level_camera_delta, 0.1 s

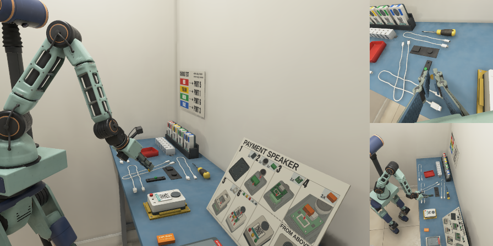R -159 426 1056, 44 72 54, 78 0 -63, 11. Base. Camera 1348, 0 22 98, 100 0 0

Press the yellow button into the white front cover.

R510497448500500500489
